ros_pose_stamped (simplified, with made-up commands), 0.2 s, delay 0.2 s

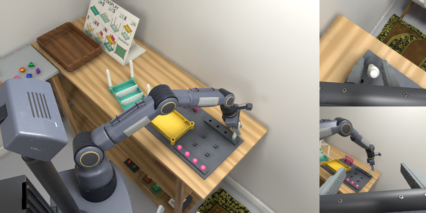R 301 -158 446, 60 80 -7, 74 -52 43, 110. L 741 252 114, 39 -23 -89, -50 -86 0, 34. Base. Camera 174 -429 1327, 16 59 -79, 97 -26 0
right_pose: {position: {x: 0.3009, y: -0.1581, z: 0.4463}, orientation: {x: -0.566, y: -0.463, z: -0.662, w: 0.165}}
right_gripper: {position: 0.1100}
left_pose: {position: {x: 0.7406, y: 0.2524, z: 0.1137}, orientation: {x: 0.939, y: -0.252, z: 0.226, w: 0.062}}
left_gripper: {position: 0.0338}
base: {forward: 0.0000, left: 0.0000, turn_left: 0.000}

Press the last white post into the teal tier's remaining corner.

right_pose: {position: {x: 0.3008, y: -0.1581, z: 0.4464}, orientation: {x: -0.565, y: -0.464, z: -0.662, w: 0.165}}
left_pose: {position: {x: 0.7422, y: 0.2518, z: 0.1054}, orientation: {x: 0.939, y: -0.252, z: 0.227, w: 0.062}}
left_gripper: {position: 0.0000}
